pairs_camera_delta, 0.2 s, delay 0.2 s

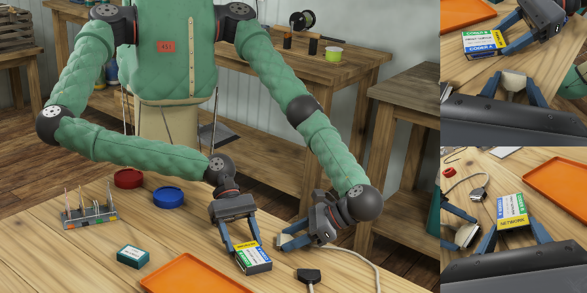R 58 238 1262, 29 85 -43, -92 14 -36, 64. L 167 230 1291, -81 47 34, 13 -43 89, 53. Camera 777, 4 -90 -43

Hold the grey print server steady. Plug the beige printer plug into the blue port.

R: position x=+0 y=+1 z=+0 rotation rx=+0.0 ry=-0.1 rz=+0.0 grip=-10 | L: position x=+0 y=-4 z=-5 rotation rx=+0.2 ry=-2.7 rz=-1.3 grip=-10
